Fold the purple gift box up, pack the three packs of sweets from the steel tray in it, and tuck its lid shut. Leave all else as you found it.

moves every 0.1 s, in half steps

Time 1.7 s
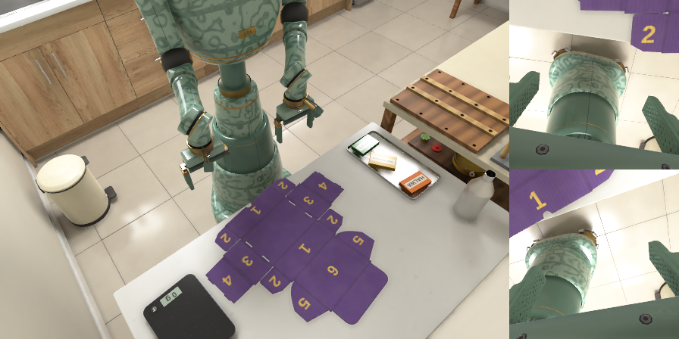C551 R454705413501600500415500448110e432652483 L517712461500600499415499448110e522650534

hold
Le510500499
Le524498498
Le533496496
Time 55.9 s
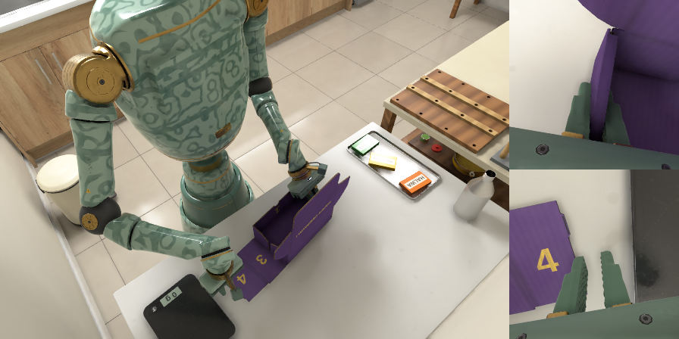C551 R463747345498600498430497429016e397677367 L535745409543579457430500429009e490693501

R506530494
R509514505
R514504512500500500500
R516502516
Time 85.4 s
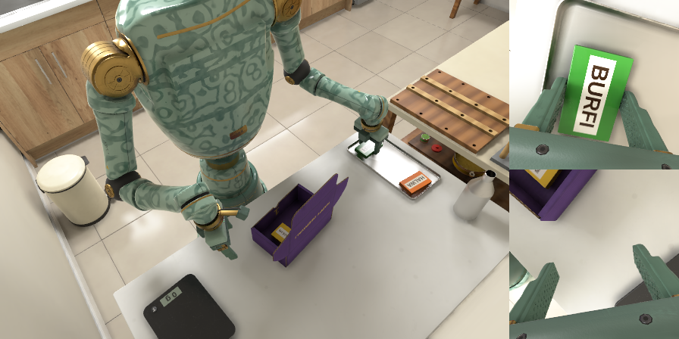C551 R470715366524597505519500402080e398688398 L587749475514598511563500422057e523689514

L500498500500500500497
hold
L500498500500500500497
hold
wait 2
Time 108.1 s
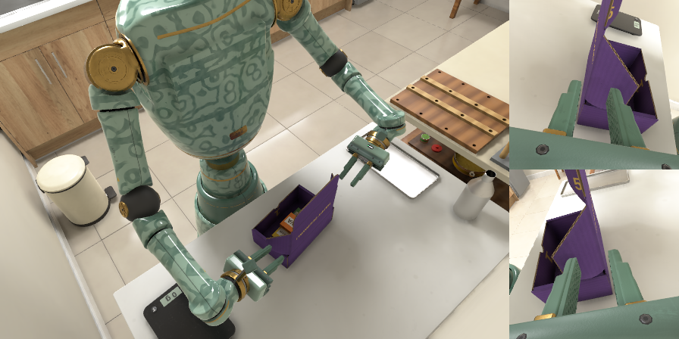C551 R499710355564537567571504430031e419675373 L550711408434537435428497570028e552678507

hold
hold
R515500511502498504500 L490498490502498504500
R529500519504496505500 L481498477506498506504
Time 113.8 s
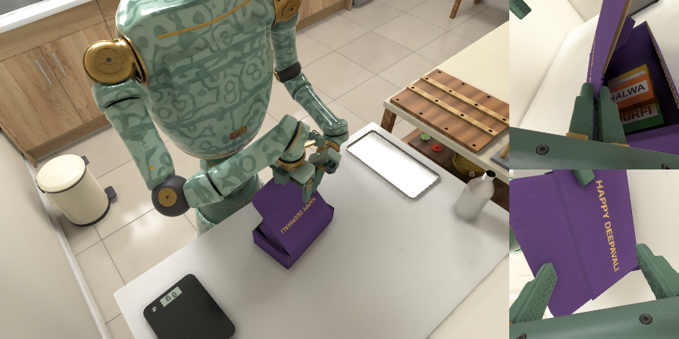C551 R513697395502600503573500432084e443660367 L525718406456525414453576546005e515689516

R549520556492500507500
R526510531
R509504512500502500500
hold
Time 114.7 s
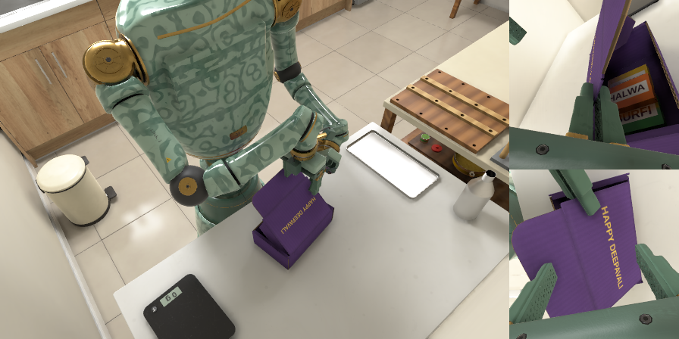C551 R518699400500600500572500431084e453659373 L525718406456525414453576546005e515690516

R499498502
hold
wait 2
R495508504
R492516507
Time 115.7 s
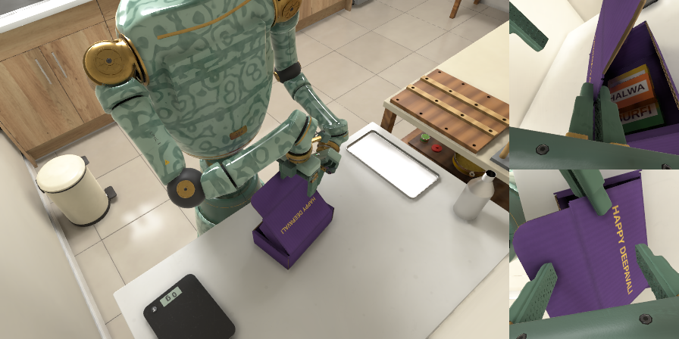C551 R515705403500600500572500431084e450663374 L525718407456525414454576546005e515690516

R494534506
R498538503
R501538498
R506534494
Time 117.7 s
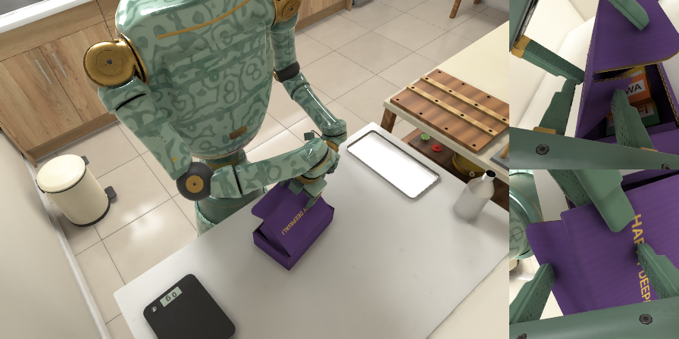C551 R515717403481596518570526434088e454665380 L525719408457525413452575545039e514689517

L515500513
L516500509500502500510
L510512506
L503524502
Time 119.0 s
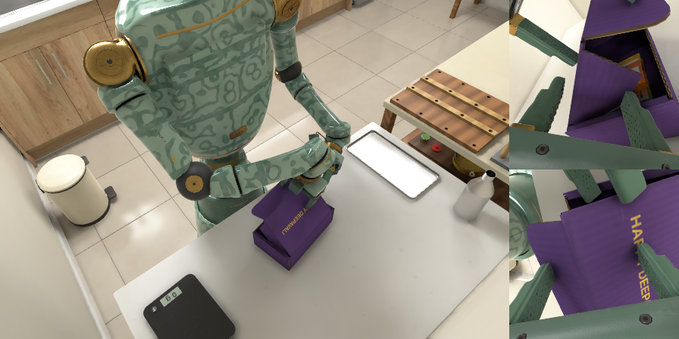C551 R515717403483597516571524433088e453666380 L528724410456524413452575545061e516689516

R504510493484500484500e477522503
R505512491482500483497e476522505
R507510492482500483500
R507510492484500484497
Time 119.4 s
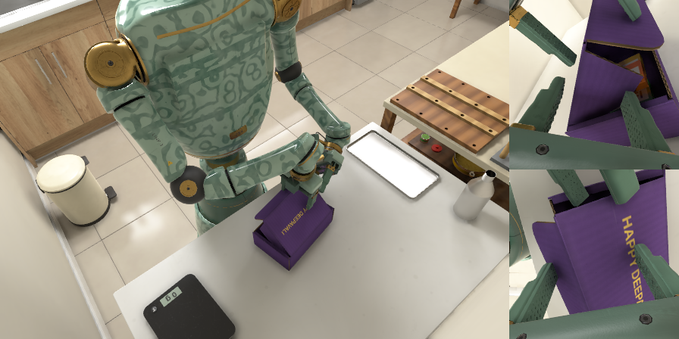C551 R516719402495600505572507431083e449670381 L528724410456524413452575545061e516689516

R506510494486500485500
R503510495486500485497
hold
R502502497497500498497
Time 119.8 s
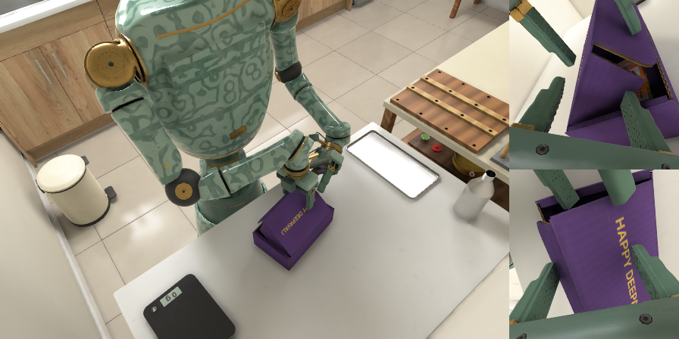C551 R516721402504600496572494431077e445672381 L528724410456524413452575545061e516689516

R502502497498500499500
R502502497498500499497
hold
R502502497500500500497
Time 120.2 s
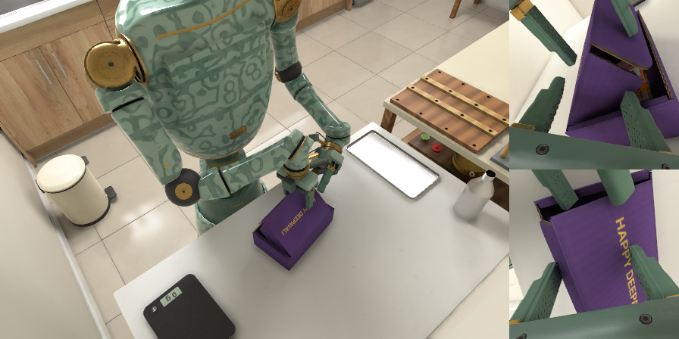C551 R516721402504600496572494431072e445672381 L528724410456524413452575545061e516689516

hold
R501502498500500500497
hold
R501500498498500499497
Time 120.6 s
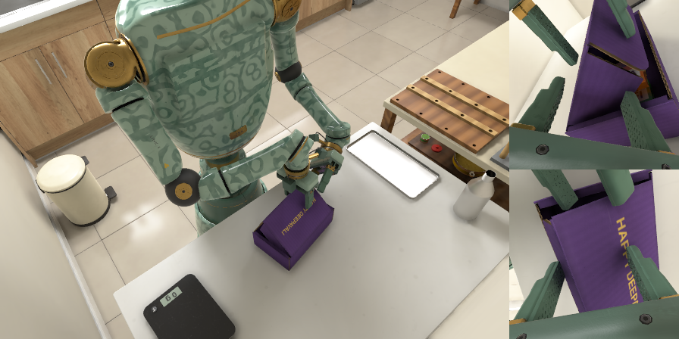C551 R516721402504600496572494431067e445672381 L528724410456524413452575545061e516689516

hold
R501502498500500500497
hold
R499502497499500502497
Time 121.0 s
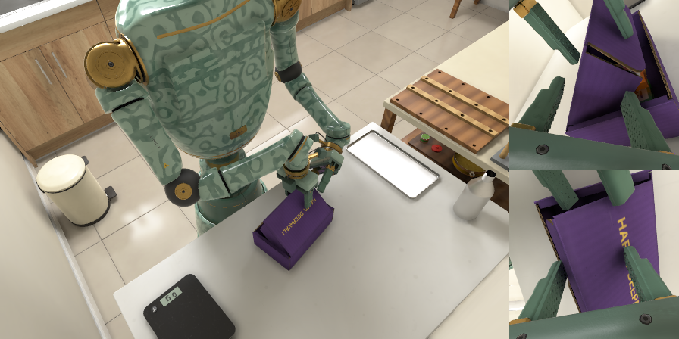C551 R516721402505600496573494431062e445672381 L528724410456524413452575545061e516689516

hold
R502502497500500500497
hold
R499502497500500500497
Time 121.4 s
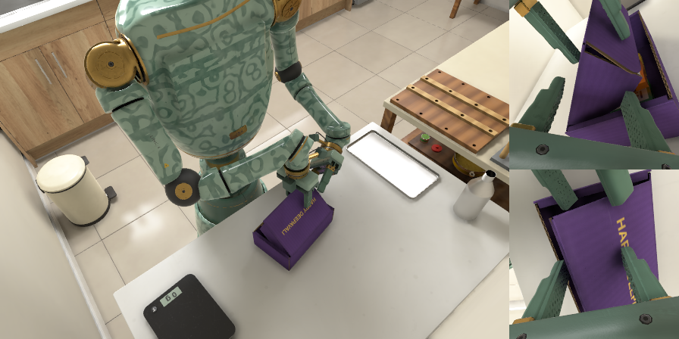C551 R517721401505600496573494432056e445672381 L528724410456524413452575545061e516689516

L500508500501500498500
R498504499499500502497
R499504497499500502497
R501502498500500500497
hold
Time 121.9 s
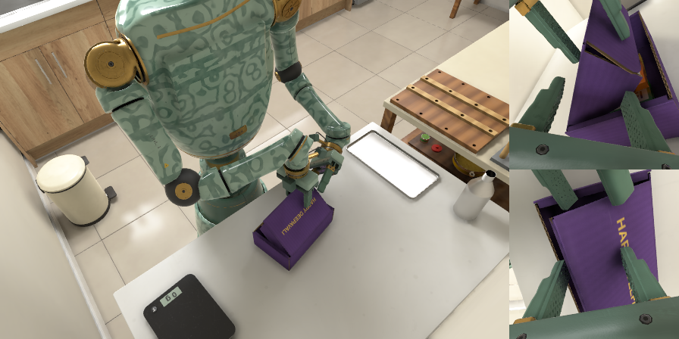C551 R517721401505600495573493432056e445672381 L528724410456523413452575545061e516689516

R499502497502500501497
hold
R499504497500502500497
hold
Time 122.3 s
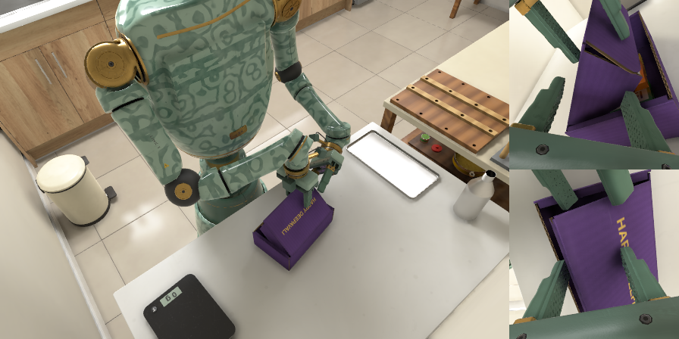C551 R516721401505600496573493432056e445672381 L528724410456523413452575545061e516689516

hold
R498508499495500497500
R497514501491500492497
R495518504486500488500
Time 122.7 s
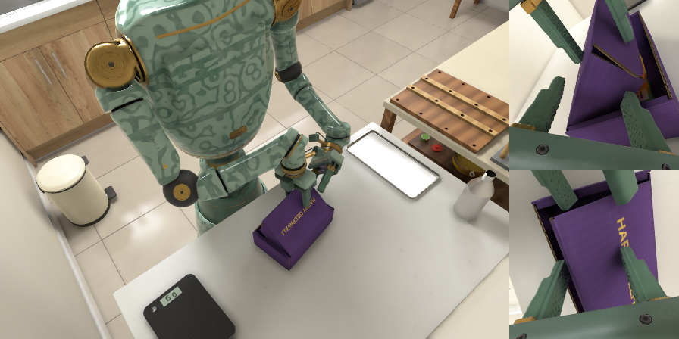C551 R516722402510599491572487432055e444673381 L528724410456523413452575545061e516689516

R495520504486500485497
R495522504486500485497
R496524502486500485497
R496522502490500490497
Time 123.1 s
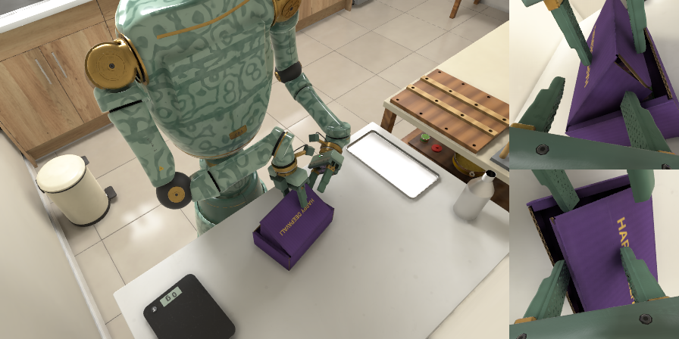C551 R515726403522595479570470435055e439676382 L528724410456524413452575545061e516689516

R496518502494500494497 L500506500
R499514502498502499497 L501500503
R499510502502502501505 L507494508
R500510500502500501500 L521488524
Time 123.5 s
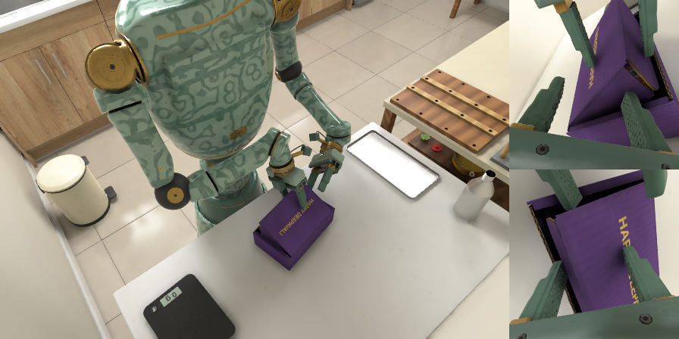C551 R515727403524594477569467435060e437677383 L529723411456524413452575545062e516689517

R497510501502500501522 L536486541503498499500
R491510508504500505500 L544478555513494505500
R484510516508500507517 L548470565525486512500e528466567
R479510520510502510500 L533474558542478519500e531458571
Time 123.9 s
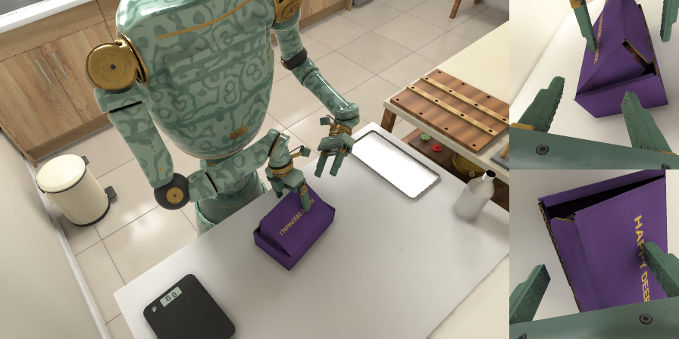C551 R513729405522596480570471435100e436678383 L539718423461534414444566551062e522684528

R480508519513502514500 L514484547557470526500e535456564
R486510513516500516500 L504490541562468529500e541458549
R491510508517500519500 L499494538561466530500e546462533
R495510504515500518500 L496494539563466531500e549468519
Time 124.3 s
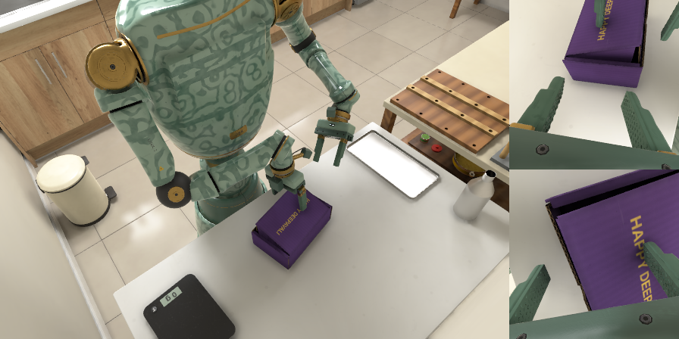C551 R510730407510599489572485432100e438678384 L539716432469562428422527556062e530675539

R496512502514500515500 L495492541564466530500e555474504
R498514503512500511500 L495492541564466530500e565476491
R499514502508500507500 L496494539562466529500
R499512502 L495492534554470526500
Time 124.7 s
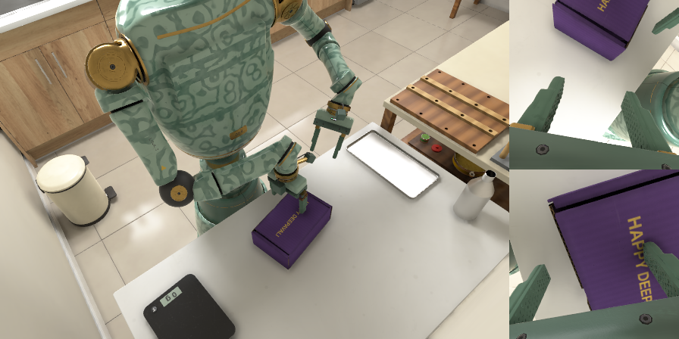C551 R510733408504600496572494431100e440677385 L538714440469583453408487538062e543670538

R500510500 L496492528542478519500
R500508500 L497496517525488512500
hold
L499500502
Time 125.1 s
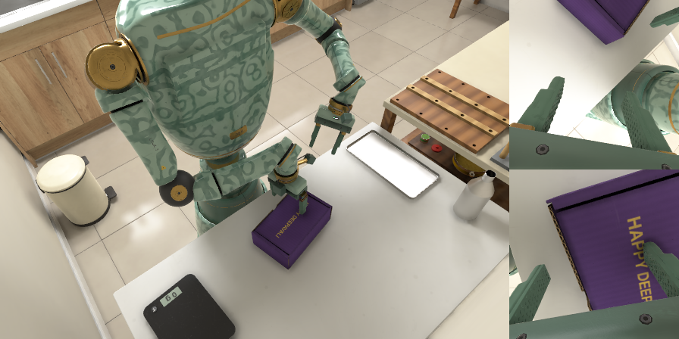C551 R510734408504600496572494431100e440678385 L538714443466587464407475527062e551666535

hold
R500500500
R500488500
R498472499
R497450498
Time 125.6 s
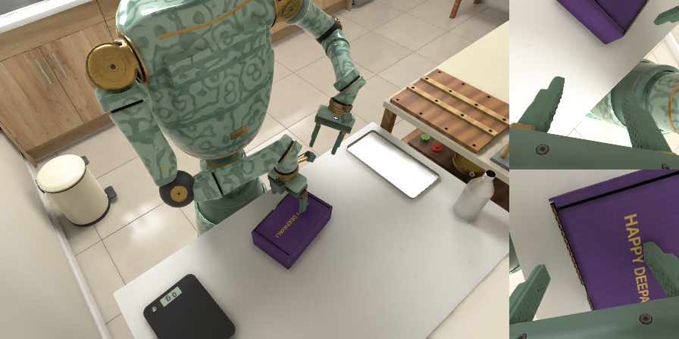C551 R510731408504600496572494431100e440677384 L538714443466587464407475528062e551666536

R488434493502506501497
R463430472507526500500
R437440450513544498497
R418450437515554497500e410486444
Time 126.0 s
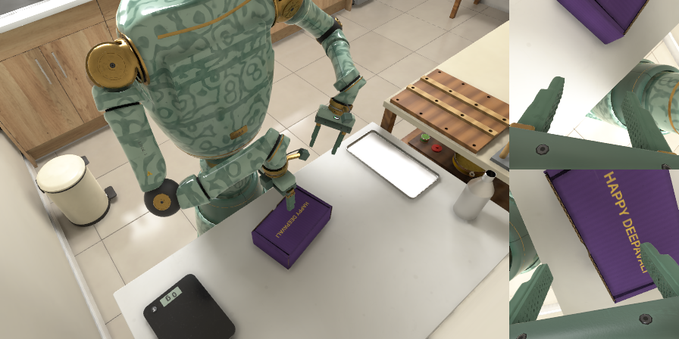C551 R501716400506600502556498417094e433674376 L538714443466587464407475528062e551666536

R412458433517558498497e397482450
R408462431517560498500e388476454
R412464433516558500497e388470461
R426470444514550499500
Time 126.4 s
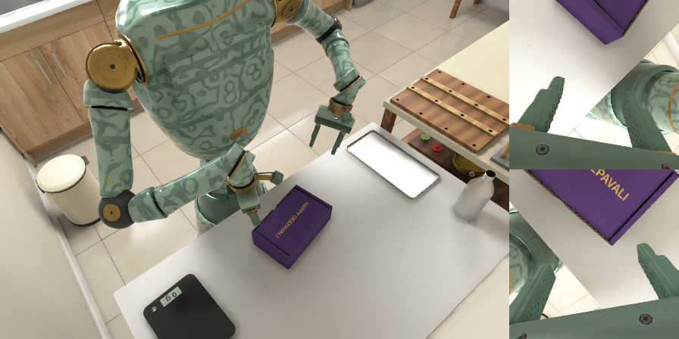C551 R482708386510599510517508402088e410669366 L537714443466587464407475528062e551666536

R444478457512538500497
R470488476506520501500 L500500500
R491496492502508501497
R500500500
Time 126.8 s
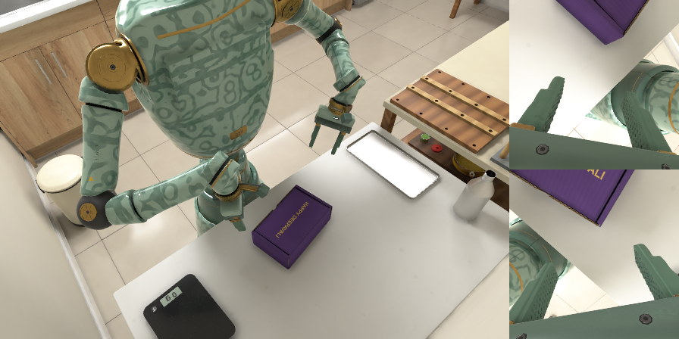C551 R477706382512598513503513401082e400666364 L538714443466587464407475528062e551666535

hold
hold
hold
hold
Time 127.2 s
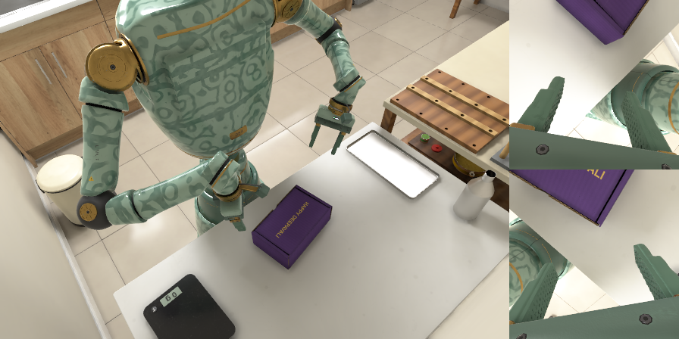C551 R477706382512598513503512401082e400666364 L537714443466587464407475528062e551666535

hold
hold
hold
hold
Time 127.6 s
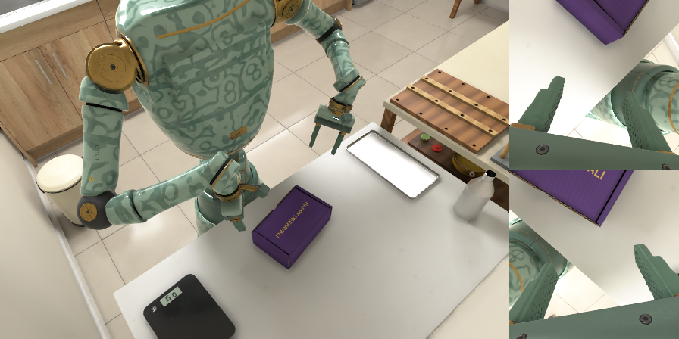C551 R477706382512598513503512401082e400666364 L537714443466587464407475528062e551666535

done
